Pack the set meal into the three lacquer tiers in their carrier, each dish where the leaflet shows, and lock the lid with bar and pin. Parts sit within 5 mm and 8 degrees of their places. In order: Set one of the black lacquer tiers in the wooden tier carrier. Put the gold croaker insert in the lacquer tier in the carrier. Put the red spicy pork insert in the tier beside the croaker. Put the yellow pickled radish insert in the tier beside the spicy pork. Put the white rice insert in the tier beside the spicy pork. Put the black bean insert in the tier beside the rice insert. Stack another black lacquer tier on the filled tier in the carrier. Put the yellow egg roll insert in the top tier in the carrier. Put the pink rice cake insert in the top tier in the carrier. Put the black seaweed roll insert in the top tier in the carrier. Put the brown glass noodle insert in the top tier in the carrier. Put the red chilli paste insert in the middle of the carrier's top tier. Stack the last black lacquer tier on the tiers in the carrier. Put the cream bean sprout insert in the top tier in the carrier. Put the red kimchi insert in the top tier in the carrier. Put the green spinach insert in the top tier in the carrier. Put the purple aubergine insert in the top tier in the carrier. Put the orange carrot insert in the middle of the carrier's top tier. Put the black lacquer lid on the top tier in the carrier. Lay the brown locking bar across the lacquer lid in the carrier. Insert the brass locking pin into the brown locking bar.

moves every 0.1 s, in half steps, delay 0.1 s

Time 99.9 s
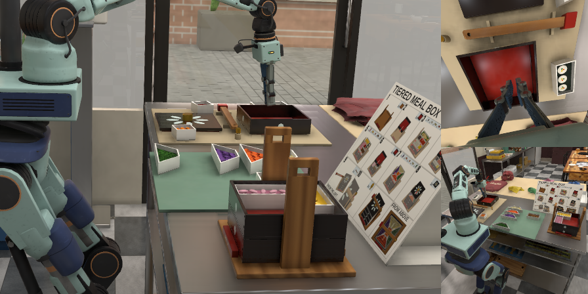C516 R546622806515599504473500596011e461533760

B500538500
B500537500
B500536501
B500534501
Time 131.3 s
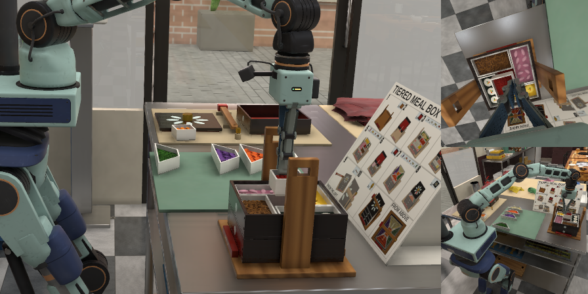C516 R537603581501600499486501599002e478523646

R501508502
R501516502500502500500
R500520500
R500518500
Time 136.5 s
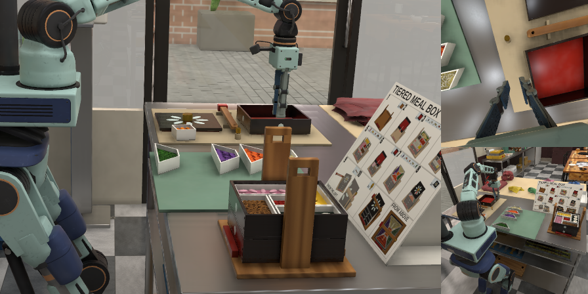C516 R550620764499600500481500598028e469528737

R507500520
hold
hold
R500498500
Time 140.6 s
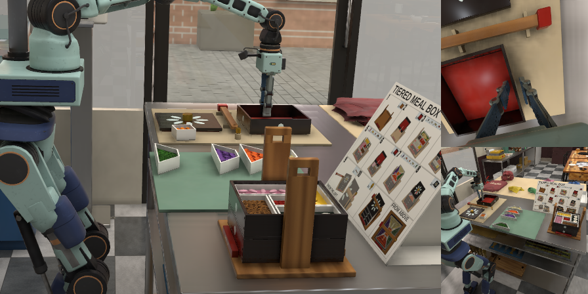C516 R544633819500600500481500598028e466539789

hold
hold
hold
hold
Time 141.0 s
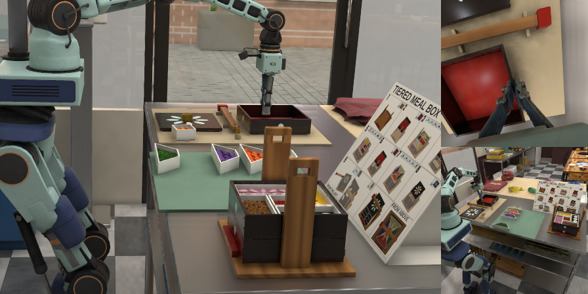C516 R544633819500600500481500598005e466539789

R500498500
R500488500
R500474500
R500456500
R502444499
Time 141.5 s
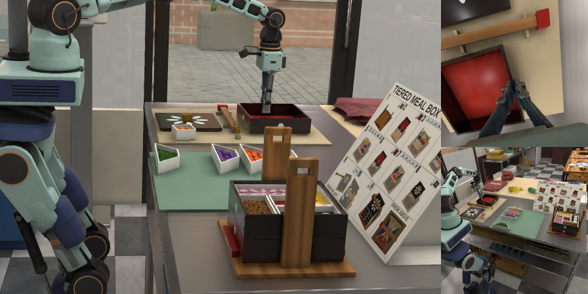C516 R545631819500600501481499598005e465538789

R500450500
R499466498
R499484498
R500494500497500500500
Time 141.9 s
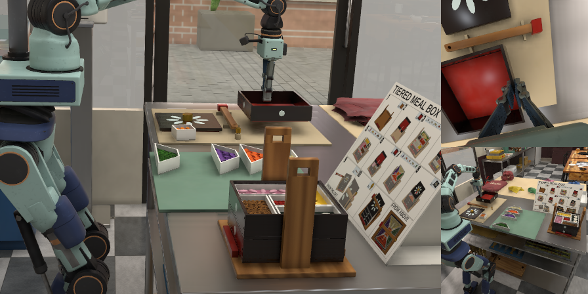C516 R544621819500600501481499598005e464533788

hold
hold
hold
hold
hold
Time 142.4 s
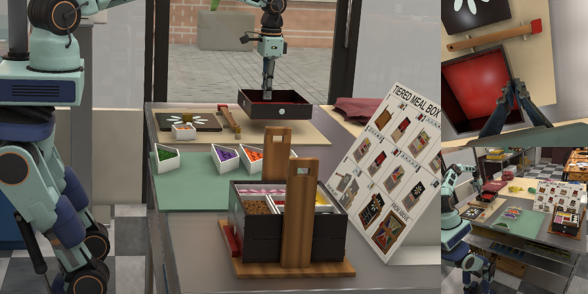C516 R545621819500600500481500598005e464533788

R498498501
hold
hold
R500498500
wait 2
B500497500
B500492500
B500487500
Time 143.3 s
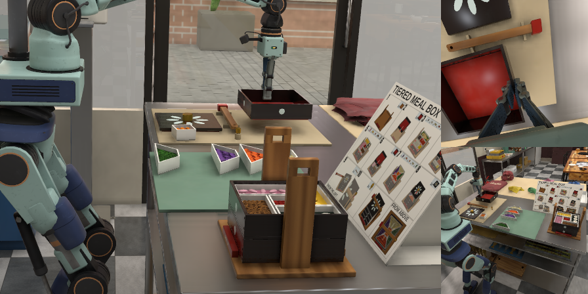C516 R545621819500600500481500598005e465533788

B500483500
B500480500
B500476500
B500473500
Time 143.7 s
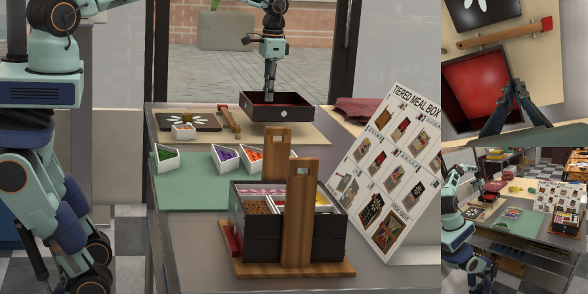C516 R546621811500600500481500598005e465533781

B500470500
B500468499
B500466499
B500464500
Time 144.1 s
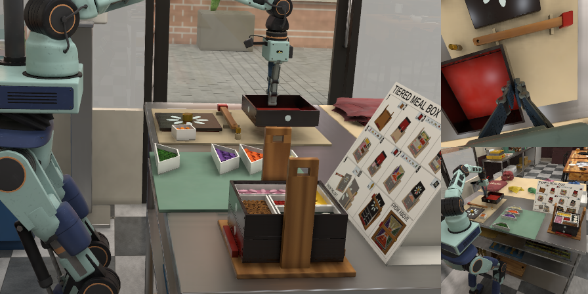C516 R547621798500600500482500598005e467533769

B500463500
B500462500
B500462500
B500462500
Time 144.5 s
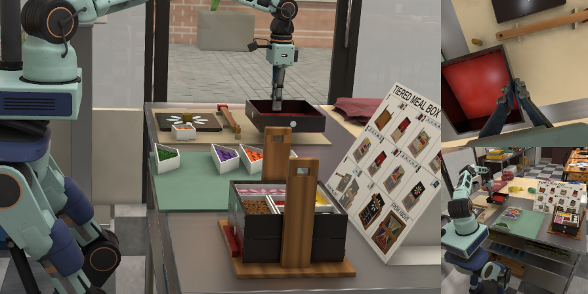C516 R550621781500600500482500598005e469533753

B500463499
B500464499
B500466500
B500469500
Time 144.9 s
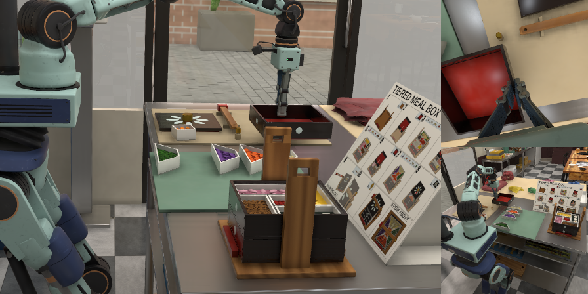C516 R552621765500600500482500598005e472533736

B500471500
B500473500
B500477500
B500482500
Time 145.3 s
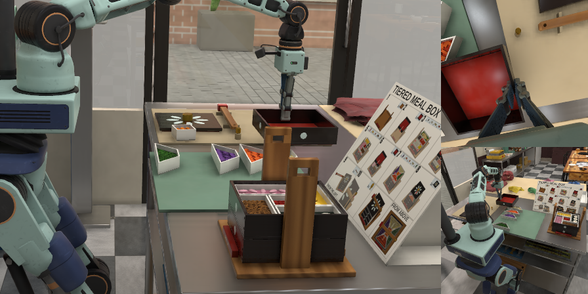C516 R554621753500600500482500598005e473533723

B500485500
B500488500
B500492500
hold
